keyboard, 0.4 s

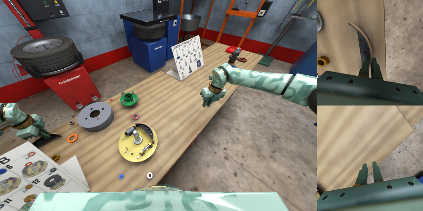R 282 475 404, 0 100 0, 99 0 16, 16. L -615 551 249, -1 100 0, -40 0 91, 8. Base. Head 0 50. Camera 583, 0 77 64, 100 0 0

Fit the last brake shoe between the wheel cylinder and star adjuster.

L> d36 r34 s5 e21 x8
